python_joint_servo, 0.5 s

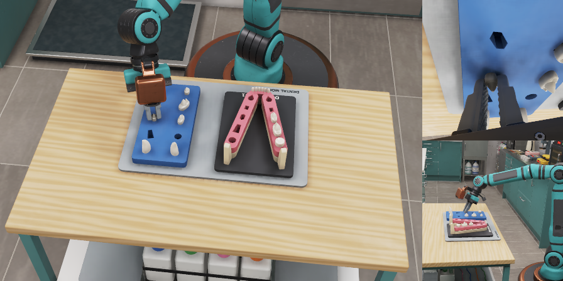R joints 19 1 109 27 54 -61, 710 -133 895, 41 24 -88, -50 87 0, 13. Camera 1652 317 1983, -62 -20 -76, -29 96 -1
arm.servo_j([0.324, 0.012, 1.899, 0.466, 0.937, -1.071])
arm.gripper.move(0.013)

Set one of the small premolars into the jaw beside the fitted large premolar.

arm.servo_j([0.284, -0.031, 1.865, 0.428, 0.985, -0.985])
arm.gripper.move(0.009)
